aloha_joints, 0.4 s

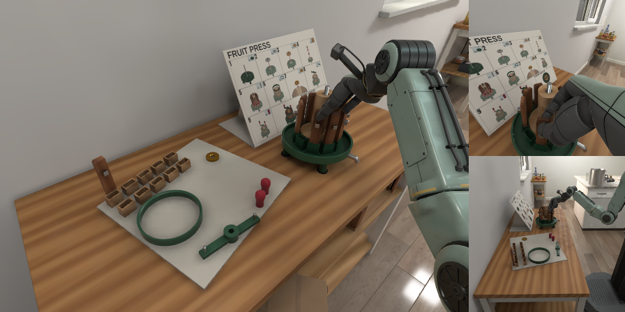R joints 41 7 113 3 -73 41, 548 -336 179, 48 16 -86, 32 -95 0, 0, tips 19 44 148, 22 69 150, 8 54 75, -14 51 68. Torso joints 696. Base. Camera 231 245 518, 60 -51 -61, -66 -75 -1
[0.714, 0.117, 1.972, 0.044, -1.281, 0.723, 0.00, 0.019, 0.044, 0.148, 0.022, 0.069, 0.150, 0.008, 0.054, 0.075, -0.014, 0.051, 0.068, 0.696, 0.000, 0.000, 0.000]

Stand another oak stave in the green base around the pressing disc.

[0.713, 0.112, 1.965, 0.043, -1.269, 0.723, 0.00, 0.021, 0.048, 0.147, 0.023, 0.065, 0.149, 0.008, 0.054, 0.076, -0.014, 0.052, 0.068, 0.696, 0.000, 0.000, 0.000]
